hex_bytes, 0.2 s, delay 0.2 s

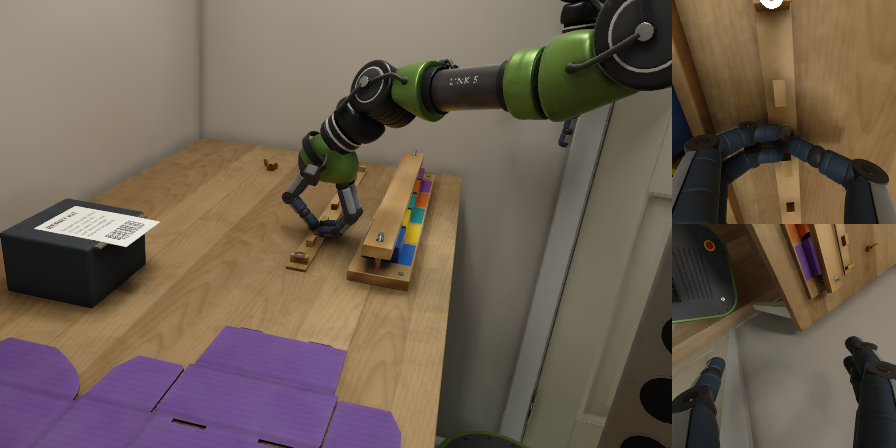R 382 212 1090, -33 91 24, -74 -41 54, 126, tips 0 -75 146, 12 74 147, -12 74 147. L 8 367 833, -4 100 2, -92 -4 39, 3, tips 0 11 130, 12 -11 131, -12 -7 130. Base. Camera 373, 4 39 92, 100 -9 0

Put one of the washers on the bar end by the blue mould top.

80080080080080080000080080080080080080080080080080E7F87027FF807739FFF800800800800800800800800800800800800
